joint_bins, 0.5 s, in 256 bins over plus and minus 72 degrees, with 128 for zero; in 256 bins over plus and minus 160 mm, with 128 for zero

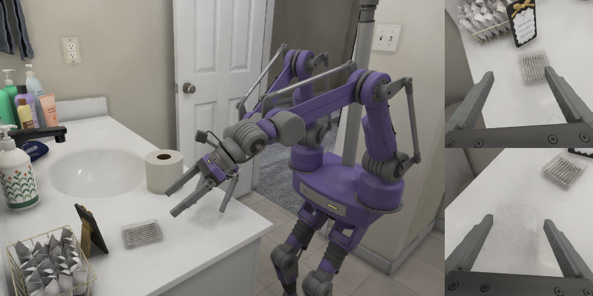R joints -13 17 118 20 35 152, 591 18 38, 67 37 -64, 48 -88 0, 80. L joints -6 27 96 15 31 159, 725 69 120, 76 -22 -61, -28 -96 0, 80. Torso joints 277. Camera 978 622 509, -53 -75 -38, -82 57 3

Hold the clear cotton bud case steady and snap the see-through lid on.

129 133 131 136 131 126 255 128 128 128 128 128 128 255 128
